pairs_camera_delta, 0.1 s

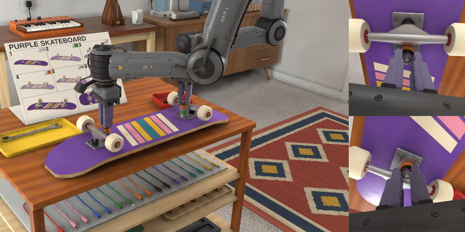R 36 -60 1528, -4 91 40, -96 -14 22, 16. L -211 18 1325, -4 91 40, -55 -36 75, 16. Base. Camera 1411, 4 -91 -40

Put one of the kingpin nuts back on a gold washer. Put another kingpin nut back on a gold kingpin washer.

R: position x=+0 y=+0 z=+0 rotation rx=-1.1 ry=+23.3 rz=+10.3 grip=+13 | L: position x=+0 y=+1 z=+0 rotation rx=-1.1 ry=+23.3 rz=+10.3 grip=+13 | base forward=+0 left=+0 turn_left=+0.0
